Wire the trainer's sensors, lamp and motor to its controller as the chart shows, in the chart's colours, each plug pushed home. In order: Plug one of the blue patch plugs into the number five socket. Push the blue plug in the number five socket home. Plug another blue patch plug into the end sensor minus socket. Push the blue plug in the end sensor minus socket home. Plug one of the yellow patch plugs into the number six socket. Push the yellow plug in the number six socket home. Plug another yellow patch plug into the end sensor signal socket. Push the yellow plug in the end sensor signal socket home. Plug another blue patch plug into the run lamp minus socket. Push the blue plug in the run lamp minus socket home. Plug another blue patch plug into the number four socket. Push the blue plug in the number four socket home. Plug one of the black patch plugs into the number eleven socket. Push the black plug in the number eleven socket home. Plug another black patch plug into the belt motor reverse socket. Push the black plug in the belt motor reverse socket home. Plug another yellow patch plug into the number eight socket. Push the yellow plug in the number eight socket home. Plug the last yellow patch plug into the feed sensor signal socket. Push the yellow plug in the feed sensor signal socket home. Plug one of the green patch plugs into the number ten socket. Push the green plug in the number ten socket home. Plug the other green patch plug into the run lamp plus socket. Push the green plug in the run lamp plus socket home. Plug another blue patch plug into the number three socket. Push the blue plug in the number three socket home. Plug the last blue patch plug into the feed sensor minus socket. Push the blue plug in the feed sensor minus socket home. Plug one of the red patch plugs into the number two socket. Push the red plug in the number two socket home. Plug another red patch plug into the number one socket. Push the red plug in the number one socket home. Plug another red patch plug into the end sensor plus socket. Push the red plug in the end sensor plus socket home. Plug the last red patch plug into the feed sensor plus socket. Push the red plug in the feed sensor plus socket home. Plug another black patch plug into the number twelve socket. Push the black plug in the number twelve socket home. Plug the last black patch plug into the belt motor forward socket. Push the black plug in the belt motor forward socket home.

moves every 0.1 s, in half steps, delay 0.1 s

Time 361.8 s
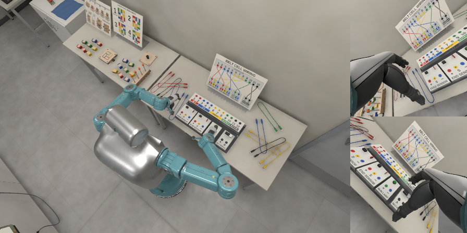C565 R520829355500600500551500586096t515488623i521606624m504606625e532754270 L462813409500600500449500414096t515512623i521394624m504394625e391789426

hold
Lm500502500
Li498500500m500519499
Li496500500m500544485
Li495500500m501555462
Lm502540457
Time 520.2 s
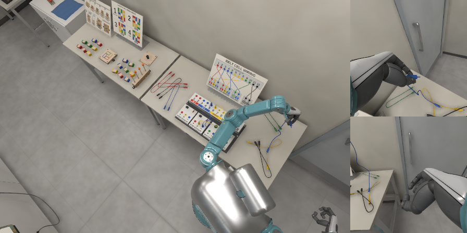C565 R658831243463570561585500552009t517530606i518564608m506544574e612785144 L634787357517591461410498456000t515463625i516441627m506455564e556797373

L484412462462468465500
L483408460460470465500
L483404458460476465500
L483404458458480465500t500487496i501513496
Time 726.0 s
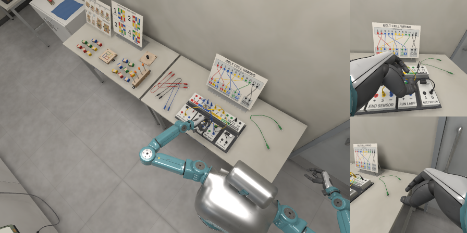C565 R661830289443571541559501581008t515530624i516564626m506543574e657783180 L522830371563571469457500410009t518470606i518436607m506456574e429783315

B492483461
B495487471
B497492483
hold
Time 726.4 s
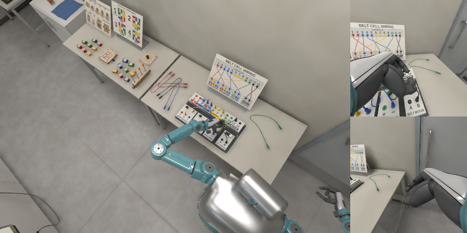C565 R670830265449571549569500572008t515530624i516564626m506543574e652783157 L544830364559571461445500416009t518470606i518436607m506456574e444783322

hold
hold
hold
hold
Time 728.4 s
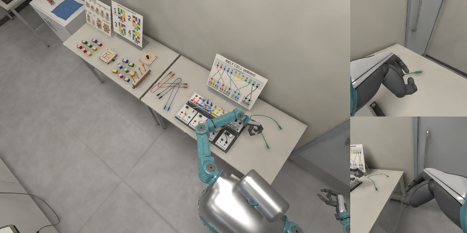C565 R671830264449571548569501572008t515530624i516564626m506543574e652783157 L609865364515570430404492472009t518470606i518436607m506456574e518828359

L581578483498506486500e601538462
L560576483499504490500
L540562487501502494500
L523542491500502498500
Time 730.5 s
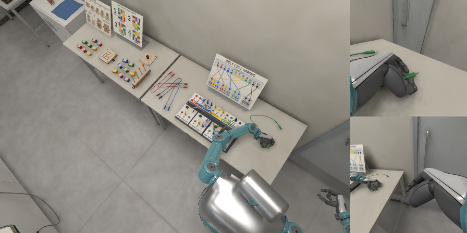C565 R670830264449571548569501572008t515530624i516564626m506543574e652783157 L629891348518567428403501476009t518470606i518436607m506456574e535841347

Lt499495501i500504501
Lt499495500
Lt499499500i500505500
Lt499502500i500505500
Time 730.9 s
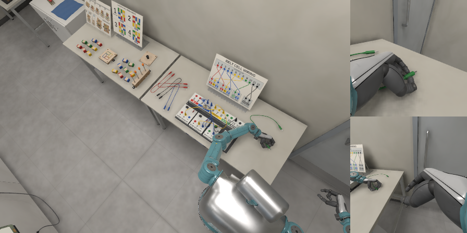C565 R670830264449571548569501572008t515530624i516564626m506543574e652783157 L629891348518567428403501476004t518467607i518439608m506457575e536841348

Li500505500
Lt500500499i500501499
Lt500497498i500501498m500500498
Lt500494498i501503498m500500497
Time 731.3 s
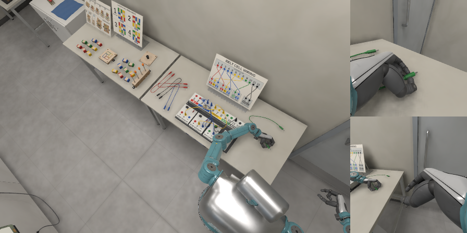C565 R671830264449571548569501572008t515530624i516564626m506543574e652783157 L629891348518567428403501476004t518468606i518442608m506456575e536841347

Lt500495498
Lt500495498i501505498m500500497
Lt500495498m500500497
Lm500500497
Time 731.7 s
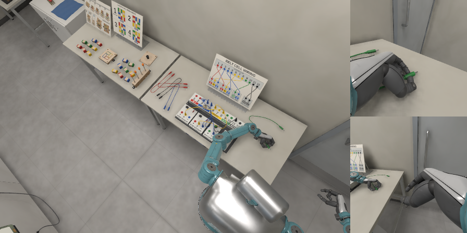C565 R670830264449571549569501572008t515530624i516564626m506543574e652783157 L629891348518567428403501477003t518467606i519442607m506455572e536841347

Lm500500497
L496502500t500494497i501506497m500500497
L496482500500500500500t500491496i501509496m500500497
L496454502502502498500m500500497
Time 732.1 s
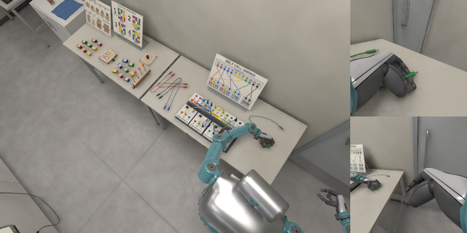C565 R671830264449571548569501572008t515530624i516564626m506543574e652783157 L629890348518568428403500477002t518465605i518443607m506455568e534841348

L491422511509508495500t501494498i501506497m500500497e470466535
L482404518515514490500t501495499m500500497e463456540
L473392527522518486500t501494498m500500497
L464388532526522487500t501493497i501507496
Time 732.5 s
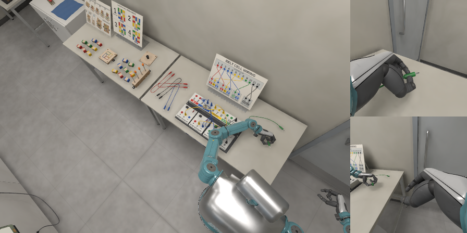C565 R671830264449571549569501572008t515530624i516564626m506543574e652783157 L626874351516572433402507483001t517465606i518443608m506455565e529835354

L457388539530526485500t502492496i502508495m500500498
L452394545532528484500t502491496i502509495
L448404548534532482500
L446416550537536480500e472450519
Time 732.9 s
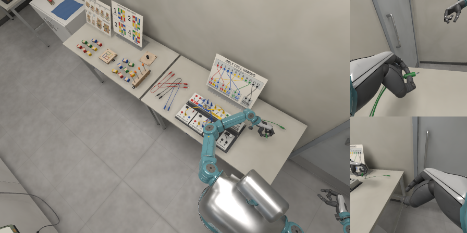C565 R671830264449571549569501572008t515530624i516564626m506543574e652783157 L616852360514585449402519505001t518465605i519443608m506454562e521825361

L443430552539536478500
L443444552541536477500
L446458550541534477500
L448466548539534476500
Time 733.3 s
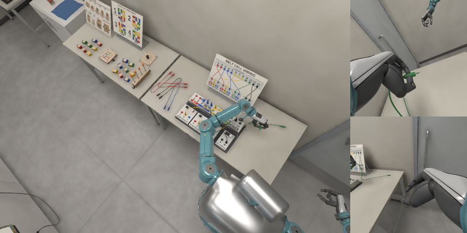C565 R671830264449571549569501572008t515530624i516564626m506543574e652783157 L603838373520595475413529540001t518465605i519443608m506455562e514815364

L446478548539534476500t502493497i501508495
L446490548541532477500t502494498i501507496
L446502548541532475500t501497499i500504497
L444510548542532473500
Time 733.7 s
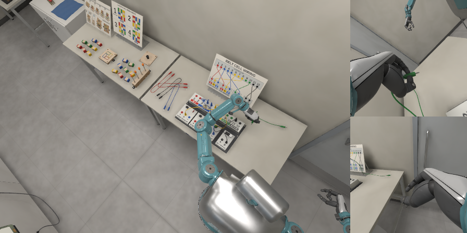C565 R671830264449571548569501572008t515530624i516564626m506543574e652783157 L594835382531595494428527564001t518465606i519443608m506455562e509814365

L444522548542530473500
L444536548542528473500i501504498e453510492
L446550548540526472500
L446562546540524472500
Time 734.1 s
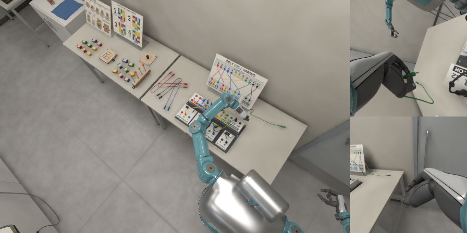C565 R671830264449571549569501572008t515530624i516564626m506543574e652783157 L582840393550586513449517585002t518465606i519443608m506455562e500816363

L449574542537522474500
L455580539535520478500
L462582534530516481500
L471578527528514485500i500505497
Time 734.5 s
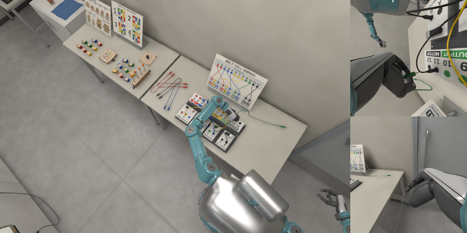C565 R671830264449571549569501572008t515530624i516564626m506543574e652783157 L572857403568568525466499594002t518465606i519443608m506455562e492824359

L480566520522512488500t501497499
L486550512515508494500t500496499i501505498
L495528505508504497500
L500510502
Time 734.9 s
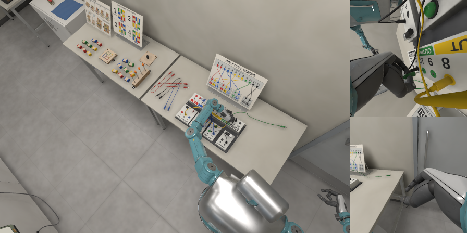C565 R671830264449571548569501572008t515530624i516564626m506543574e652783157 L569867406574561528472490595002t517465606i518443608m506455562e492828357

hold
hold
L498508504494494499500
L497512506488490499500
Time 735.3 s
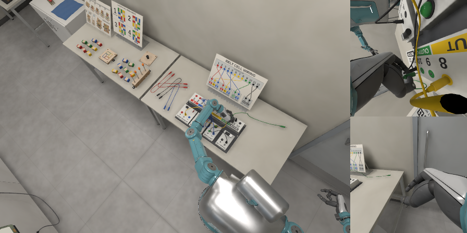C565 R671830264449571548569501572008t515530624i516564626m506543574e652783157 L568868406574561529470491595002t517466606i519443608m506455562e492828357

L497514506490492499500
L500512502t501494498i501506497
L500512500t501495498i501505498
L502510500
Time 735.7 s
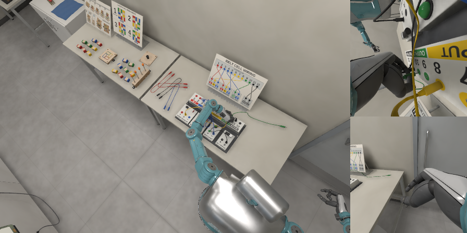C565 R671830264449571549569501572008t515530624i516564626m506543574e652783157 L568870406573562528467496594001t517465606i518443608m506455562e493829357

L500510500500500500500t501495498i501506497
Lt501494497i501507496
Lt502493497i502508496
Lt502492497i502509496
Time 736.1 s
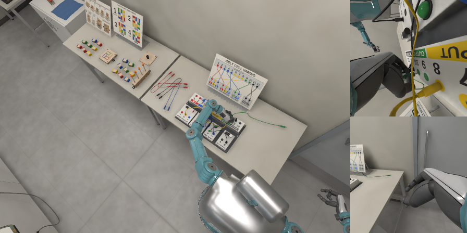C565 R671830264449571549569501572008t515530624i516564626m506543574e652783157 L568870406574562528467496594001t517465605i518443608m506455562e493829356

Lt502491496i502510495
hold
hold
L500502502t502491496
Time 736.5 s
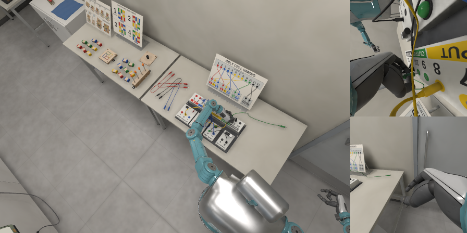C565 R670830264449571549569501572008t515530624i516564626m506543574e652783157 L568870406573562528467496594001t517464605i519443608m506455562e493829356

L500498502
L502496500494496503500
L502498500489492505500e500492504
L502502498492494503500t501493497i501508496
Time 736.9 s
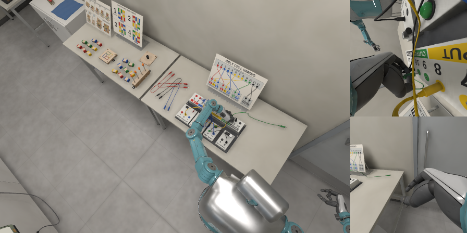C565 R670830264449571548569501572008t515530624i516564626m506543574e652783157 L568870406571564528464499593001t517465606i519443608m506455562e493828357

L500504500t501496499i500505498
L500506500i501505497
L500506500
hold
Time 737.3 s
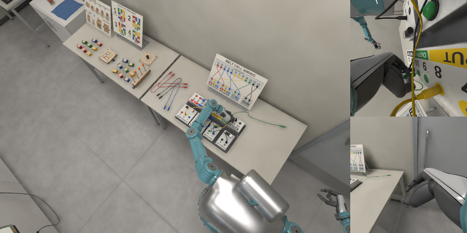C565 R671830264449571549569501572008t515530624i516564626m506543574e652783157 L568871406571565527463500593001t517465606i519443608m506455562e493828357

Lt501495498i501506497
Lt501494497i501507496
Lt501493497i501508496
Lt502492496i502509495
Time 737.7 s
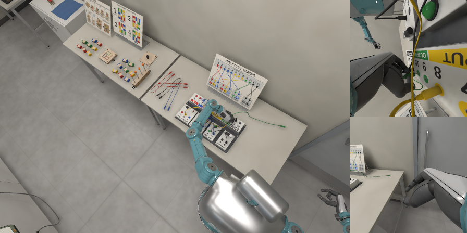C565 R671830264449571549569501572008t515530624i516564626m506543574e652783157 L568871406571565527463501593001t517465606i519443608m506455562e493828357

Lt502491496i502510495
Lt502490495i502511494
hold
hold
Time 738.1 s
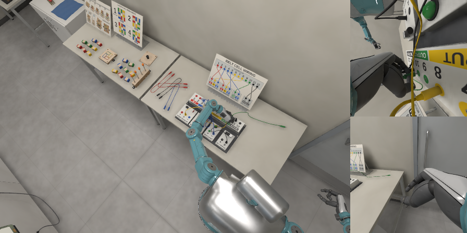C565 R671830264449571549569501572008t515530624i516564626m506543574e652783157 L568871406571565527463501593001t517465606i519443608m506455562e493828357

L500506502
L498508502
L498510502
L498512502
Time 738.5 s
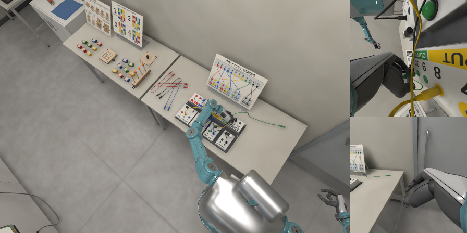C565 R671830264449571549569501572008t515530624i516564626m506543574e652783157 L568871406571565527463501593001t517465606i519443608m506455562e493829357

L498514502
L498514502
hold
hold
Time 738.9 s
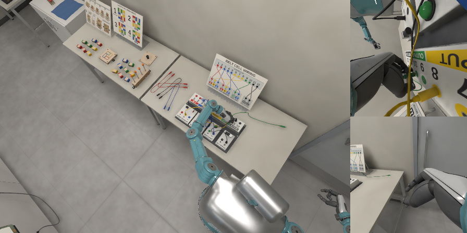C565 R671830264449571549569501572008t515530624i516564626m506543574e652783157 L568872406571565527463501593001t517465605i519443608m506455562e494829357

hold
Lt502491496i501509494m500501501
Lt501496498i500503497m500501505
Lt501502501i499497499m500500507
Lt501504501i499495500m500501510
